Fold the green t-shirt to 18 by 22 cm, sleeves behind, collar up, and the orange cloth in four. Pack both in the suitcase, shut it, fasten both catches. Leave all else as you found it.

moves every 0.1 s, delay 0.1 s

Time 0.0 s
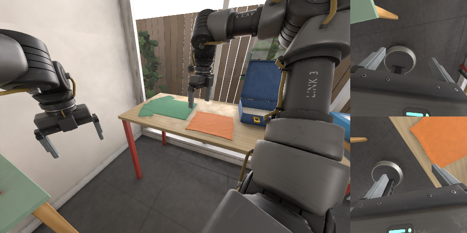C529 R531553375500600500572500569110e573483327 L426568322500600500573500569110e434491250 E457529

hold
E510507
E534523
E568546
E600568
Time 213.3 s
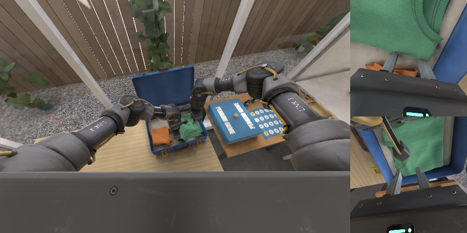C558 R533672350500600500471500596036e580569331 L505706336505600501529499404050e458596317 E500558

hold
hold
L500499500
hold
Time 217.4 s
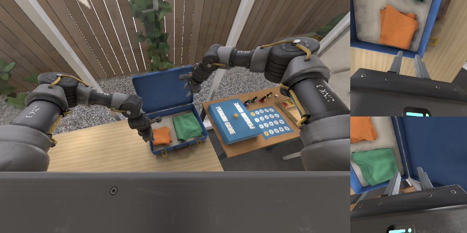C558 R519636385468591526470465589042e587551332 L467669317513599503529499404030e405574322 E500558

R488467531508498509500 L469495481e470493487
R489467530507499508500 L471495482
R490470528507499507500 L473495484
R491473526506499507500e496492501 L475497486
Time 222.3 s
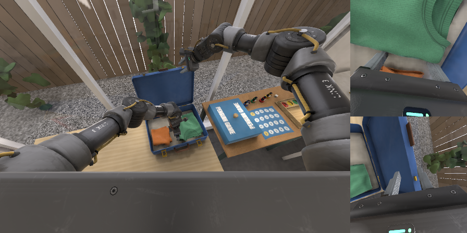C558 R510612408449576540476443579042e584546333 L505706341505600501529499404096e461597316 E500558

L505500501
L503500501
hold
hold
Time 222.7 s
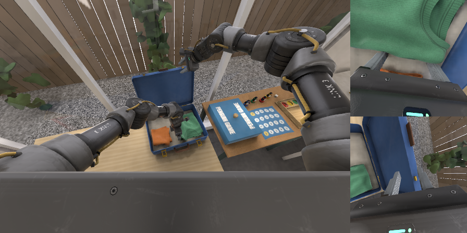C558 R510612408449576540476443579042e584546333 L507706342505600501529499404096e464597315 E500558

L500500500
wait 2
L501500500
L502500500
L503500501
L504500501
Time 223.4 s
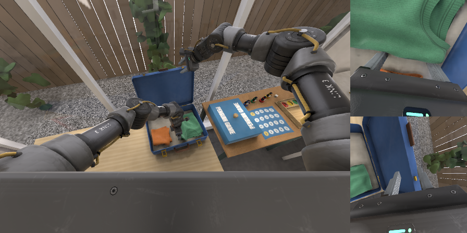C558 R510612408449576540476443579042e584546333 L508706342505600501529500404096e465597315 E500558

L504500501
L503500500
hold
hold
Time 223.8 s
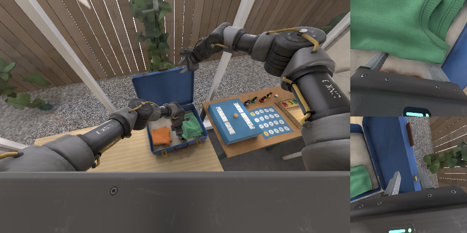C558 R510612408449576540476443579042e584546333 L509706342505600501529500404096e467598314 E500558

hold
L499499500
L493497498
L486495496
L482491495
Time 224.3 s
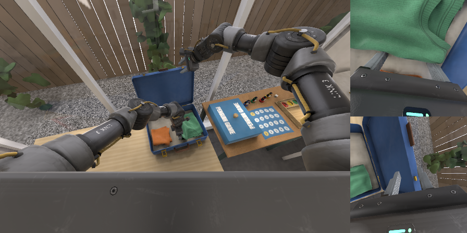C558 R510612408449576540476443579042e584546333 L508706342505600501529500404096e465597315 E500558

L483486495
L487478495500500499500
L490472494
L491468494500500499500
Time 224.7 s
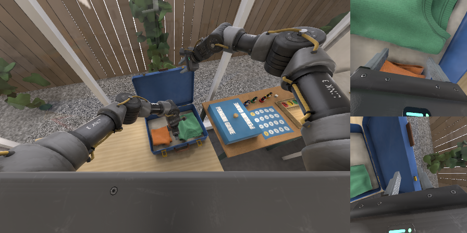C558 R510612408449576540476443579042e585546333 L502701340505600501529500404096e454594319 E500558

L489468493500500499500
L485469491
L481469488500500499500
L476470484500500499500
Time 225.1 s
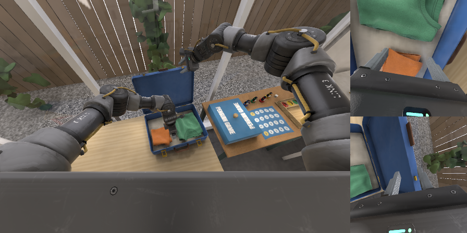C558 R510612408449576540476443579042e584546333 L497687337507600502529500404096e439586325 E500558

L474471482500500498500
L472474480
L471477479
L470482478499500499500e465487499
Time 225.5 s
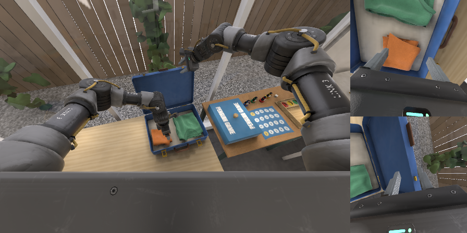C558 R510612408449576540476443579042e584546333 L488678331509600503529500404096e428582326 E500558

L469485479500500499500
L468488480
L469490480500500499500
L468492481
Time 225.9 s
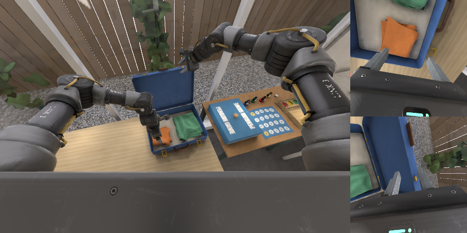C558 R510611408449576540476443579042e584546333 L477671323510599503529500404096e414577324 E500558

L468492480
L468493481500501499500
L469494481
L470496482500500499500
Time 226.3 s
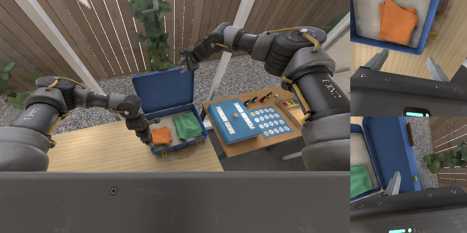C558 R510611408449576540476443579042e584546333 L463667314512599503529500404096e397575318 E500558

L472496483
L473497484
L475498485500500499500e473495483
L477499487
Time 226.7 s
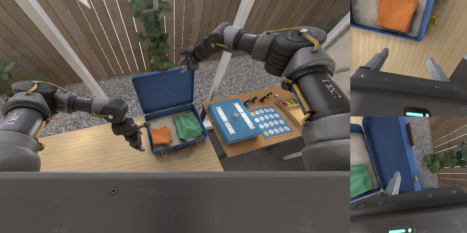C558 R510611408449576540476443579042e585546333 L454666309512599503529500404096e389575313 E500558

L481499489
L488500493
L495500497
hold
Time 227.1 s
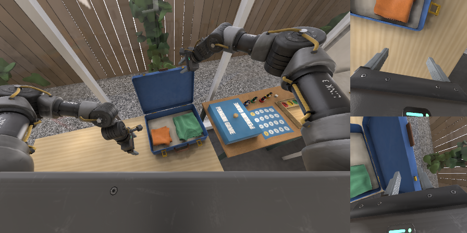C558 R510612408449576540476443579042e585546333 L446666304513599504529500404096e381574308 E500558

hold
hold
hold
R497502502499500500500
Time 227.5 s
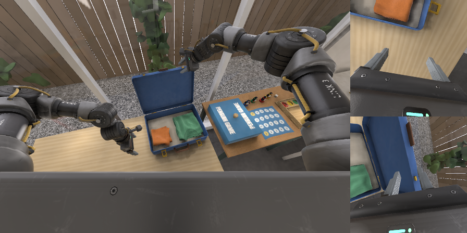C558 R510612408449576540476443579042e584546332 L446666304513599503529499404096e380574307 E500558

R495505505
R492509507497500499500
R492510508497500499500
R490512508496500499500
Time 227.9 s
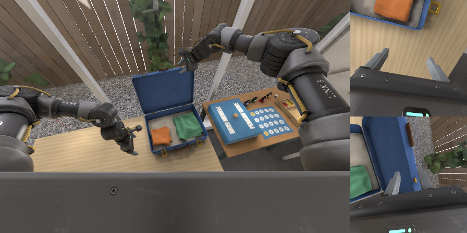C558 R508614410449577538476445580042e577547334 L446666304513599503529500404096e380574308 E500558

R490513508497500499500
R490514508498500499500
R490514508
R491514507
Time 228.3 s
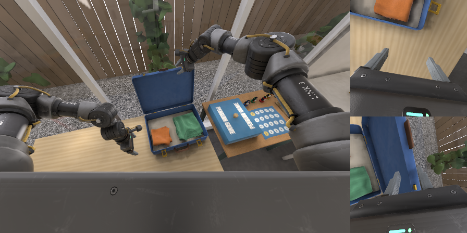C558 R505618413450579535475448582042e569550334 L446666304513599503529500404096e380574308 E500558

R492514506
R493512505
R493513503
hold
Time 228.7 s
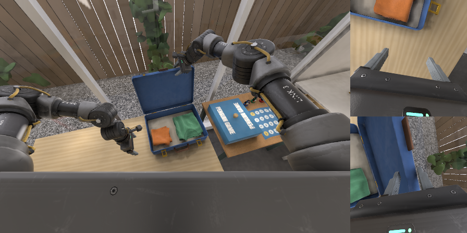C558 R502623416450579535475448582043e560554333 L446666304513599504529500404096e380574308 E500558

R498506500
hold
hold
hold
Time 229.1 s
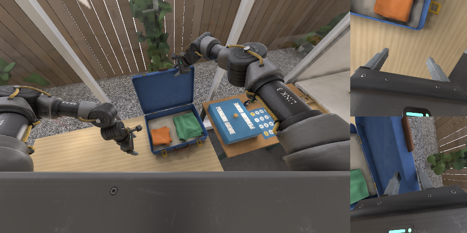C558 R501625417450579536475448582043e558556333 L446666304513599503529500404096e380574308 E500558

R501504495499500500507
R502506491
R503505487500500500500
R504500485
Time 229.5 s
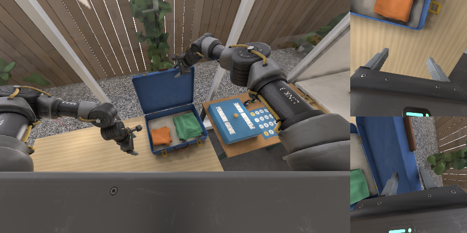C558 R501625415450579537476447581052e563555333 L446666304513599503529500404096e381574308 E500558

R505499482500500500500
R505499480500500500500
R505499479500500500500
R506499477500499501500
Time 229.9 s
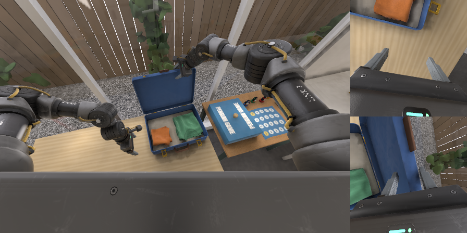C558 R503623410450578538476445580052e572554334 L446666304513599504529500404096e380574308 E500558

R507498477501499501500
R507498475501499501500
R507498474502500501500e528496496
R508498473502500501500
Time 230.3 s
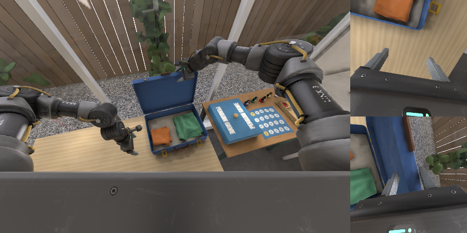C558 R505622401449576540476443579051e584553333 L446666304513599503529499404096e380574308 E500558

R508498472502500501500
R508499471502500501500
R509500470502500501500
R509501469503500501500
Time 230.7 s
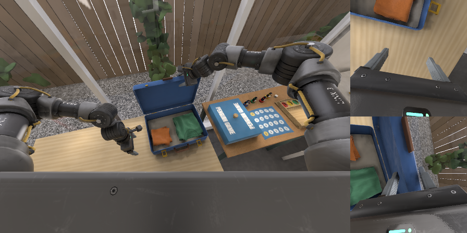C558 R508622390448574543477440577050e595553330 L446667304513599503529499404096e380574307 E500558

R509502469
R509503469503499501500
R509505469503499501500e522503491
R509507468503500501500e520505491
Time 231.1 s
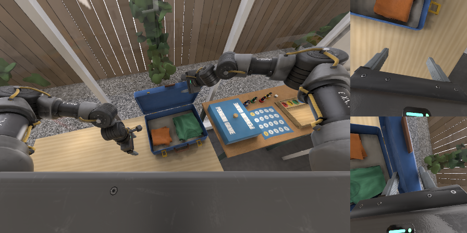C558 R512623379447572545478437574050e604555327 L446667304513599503529499404096e380574307 E500558

R509508468503500501500
R509509468503500501500
R509511469503500501500
R509514469503500501500
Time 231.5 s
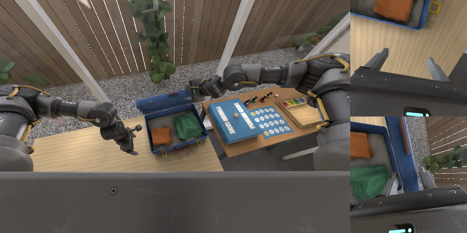C558 R516625366446569549479433572050e612556323 L446665304513599503529500404096e380573308 E500558

R508515469503500501500
R508516470503499501500
R508517471503499501500
R508519471504500501500e515525483
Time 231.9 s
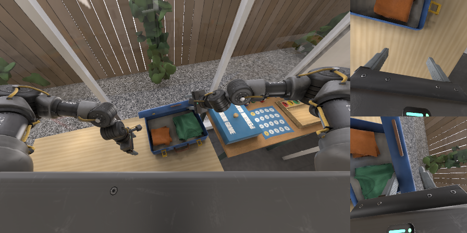C558 R519630355445566551479430569050e619564319 L446665304513599503529499404096e380573308 E500558

R508520473504500501500e514526482
R508522474503500501500e514531479
R507523476503500501500e513534477
R506524478503500501500
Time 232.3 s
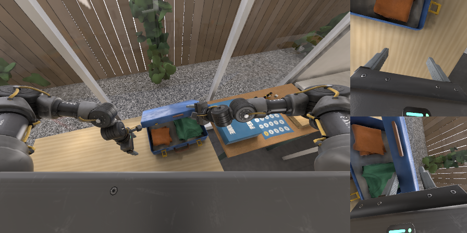C558 R522639345445563554480427566050e624574312 L446666304513599503529499404096e380573308 E500558

R505524480503500501500
R505525481503500501500
R505524483504500501500
R505525484504500501500
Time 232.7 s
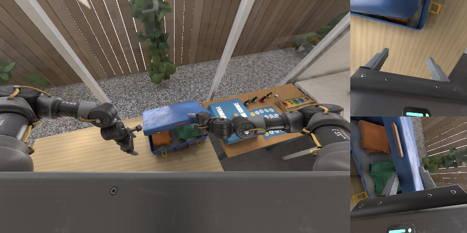C558 R524648337444561556481424563050e628587303 L446666304513599503529499404096e380574308 E500558

R504524486503500501500
R504523487503500501500
R503523488503500501500
R503523489e497518486
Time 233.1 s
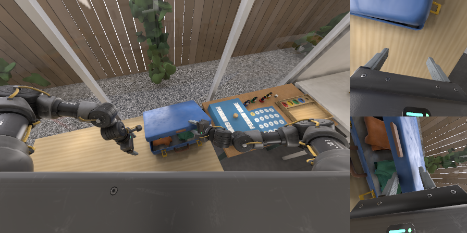C558 R526658332443558559482422559050e629598294 L446666304513599503529500404096e380574308 E500558

R502521490502500501500e496515489
R502519492502500501500
R502519492502500501500
R502517494502500501500
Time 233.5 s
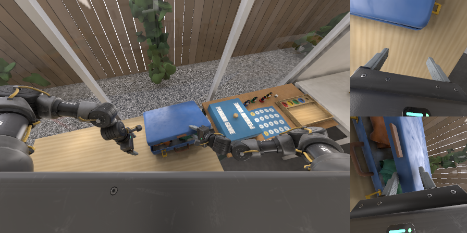C558 R527666329443555560483420557050e628604289 L446666304513599503529500404096e380574308 E500558

R501516495502500501500
R501515495502500500500
R501513496
R501511497501500500500
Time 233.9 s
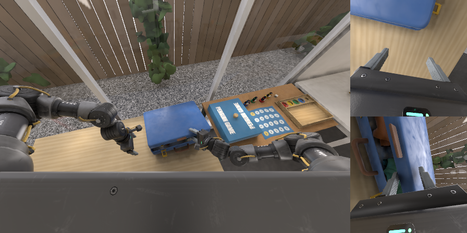C558 R527672327442553562483418555050e626608286 L446666304513599503529500404096e380574308 E500558

hold
R500502499
hold
R500500500
hold
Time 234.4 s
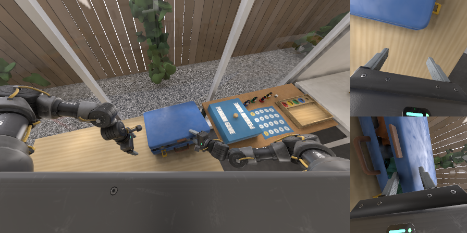C558 R528674326442553562483418554050e625610284 L446666304513599503529500404096e380574308 E500558

R500501500
R500503500
R500506500
R500509499
R500511499
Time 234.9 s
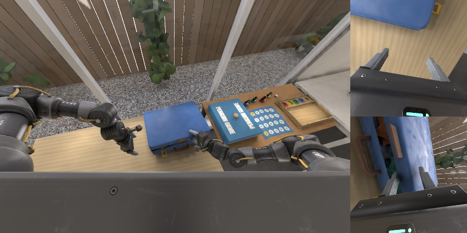C558 R528675326442553562483418555051e625611284 L446666304513599503529500404096e380574308 E500558

R500512499
R500510499e495504501
R500509500
R500505499
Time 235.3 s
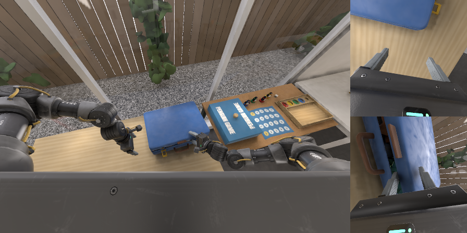C558 R528680326442553562483418554050e624613283 L446666304513599503529500404096e380574308 E500558

R501503498
R501501496
R501500495
R501499494
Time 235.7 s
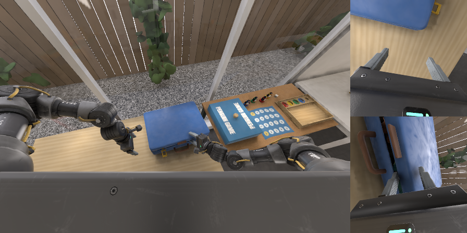C558 R528681325442553562483418554050e623613283 L446666304513599503529499404096e380573308 E500558

R502500494
R502500495
R502500495
R502500493
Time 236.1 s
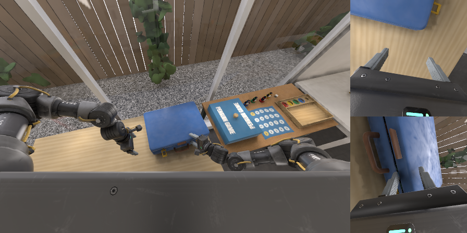C558 R528681323442553562483418555050e624613282 L446666304513599503529500404096e380573308 E500558

R503500490
R504500486
R505500482
R506500481
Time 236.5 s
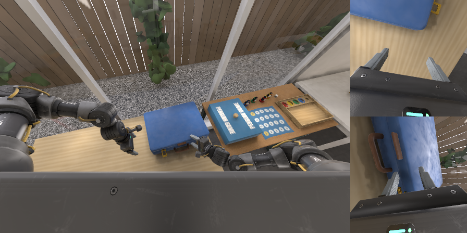C558 R530681320442553562483418555050e625614279 L446666304513599503529499404096e380573308 E500558

R505500480
R505499482
R504500484
R504500489e502500495
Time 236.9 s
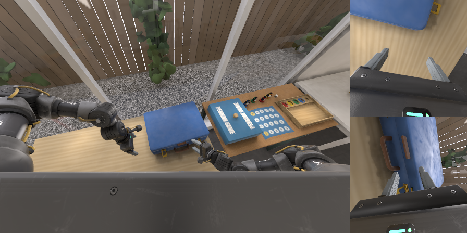C558 R532681312442553562483418555050e627615274 L446666304513599503529500404096e380574308 E500558

hold
hold
hold
hold
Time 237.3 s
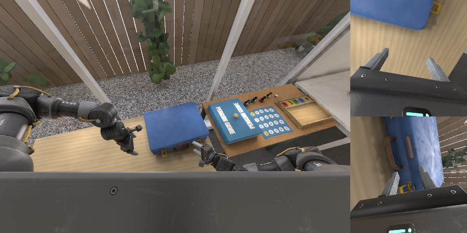C558 R533681309442553562484418555050e628615273 L446666304513599503529500404096e380574308 E500558

R503500497501501500460 L507500503500500500460
R508501495501502499460 L515500506500500500460
R512503492501503498460 L523500510500500501460
R514503492502504498461 L526500511499500501472
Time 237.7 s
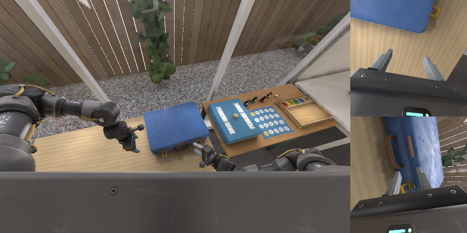C558 R535682308444553564484417554032e628616272 L450666306513599503529500404071e383574310 E500558

R514505491502504498500 L529501513
R514506492502505498500 L530502514500500501500
R514507492502505497500 L532502514
R513508493503505497500 L534502515500500501500
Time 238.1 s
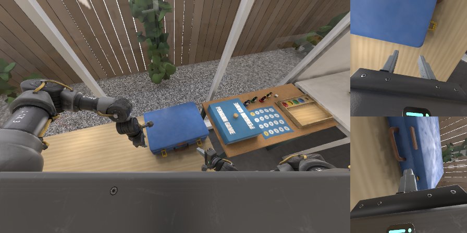C558 R540684305449553568485417553000e629617267 L460667311512599503529499404050e394575317 E500558

R513510494503505497500 L537502516e540500517
R512511496503505497500 L537503516500500501500
R510511498502506498500 L538504516500500501500
R509512499502505498500 L538504516500500501500
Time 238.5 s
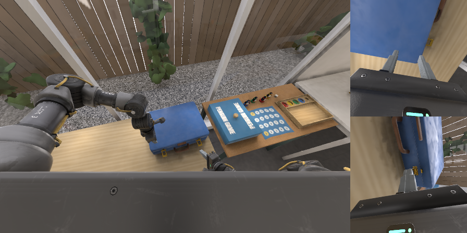C558 R545687303455552573484415551000e628620261 L474668317511599503529499404050e409576323 E500558

R507513500502505497500 L539505517500500501500
R507514500503505497500 L540505518500500501500
R505515500502505498500e488510495 L540506518500500501500
R506514500502504498500e488509496 L539507517500500502500
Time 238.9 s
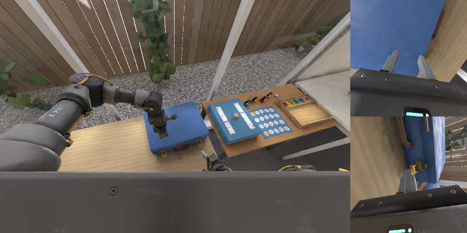C558 R547692303462551577485414549000e625623258 L489670324509600502529499404050e425577327 E500558

R504513500502503498500 L536509515
R503511500501503498500 L531510513500500501500
R501507500 L524511510
L518512507500500501500
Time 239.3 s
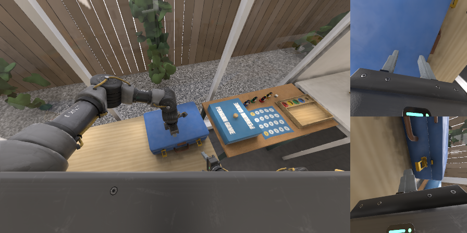C558 R549697303466550580486414548000e621626256 L502673329507600501529499404050e440579327 E500558

L512516504
L508518503e513508496
L504514501e506505497
hold
